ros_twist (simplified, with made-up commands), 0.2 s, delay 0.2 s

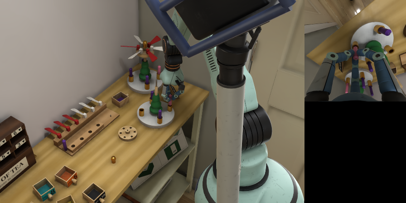R 351 -256 870, 0 1 -100, 90 43 0, 7, tips 0 -11 145, 11 6 145, -9 5 146. Base. Camera -197 725 1815, 41 -63 -65, -83 -55 1

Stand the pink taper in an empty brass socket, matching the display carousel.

twist: {linear: {x: 0.001, y: 0.000, z: -0.032}, angular: {x: 0.00, y: 0.00, z: 0.00}}
gripper: {position: 0.000}
thumb: {thumb_x: 0.000, thumb_y: 0.000, thumb_z: 0.000}
index: {index_x: 0.000, index_y: 0.000, index_z: 0.000}
middle: {middle_x: 0.000, middle_y: 0.000, middle_z: 0.000}
cmd_vel: {linear: {x: 0.000, y: 0.000}, angular: {z: 0.00}}
